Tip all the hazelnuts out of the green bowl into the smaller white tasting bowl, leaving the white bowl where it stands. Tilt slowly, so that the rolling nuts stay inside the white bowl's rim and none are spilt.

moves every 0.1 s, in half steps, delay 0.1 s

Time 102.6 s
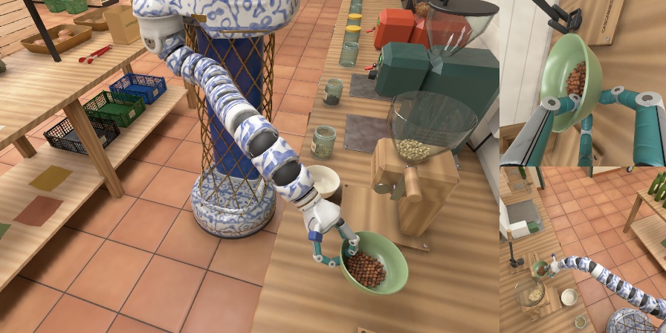C544 R555647325562558447456581538027t500506633i521520634m480519634e487616424

hold
hold
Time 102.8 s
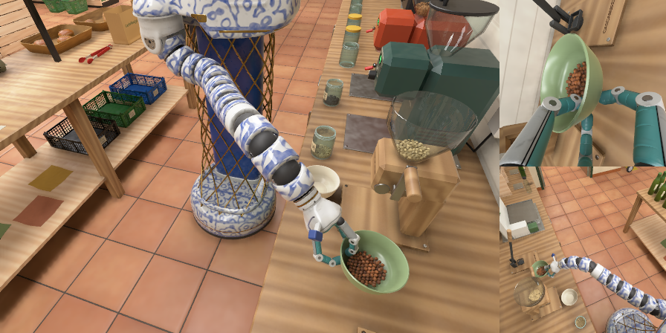C544 R555647325562558447456582538028t500507633i521520634m480520634e487616424

hold
hold
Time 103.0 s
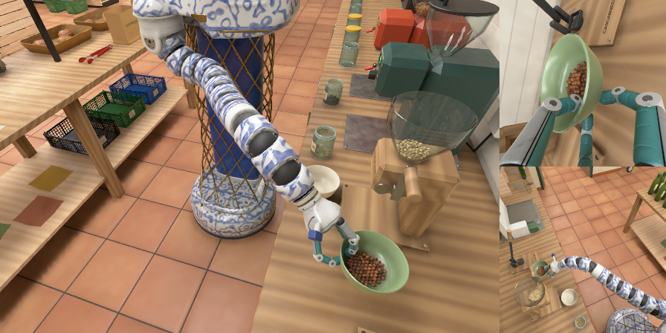C544 R555647325562558447456582538028t500508633i521521634m480520634e487616424

hold
hold
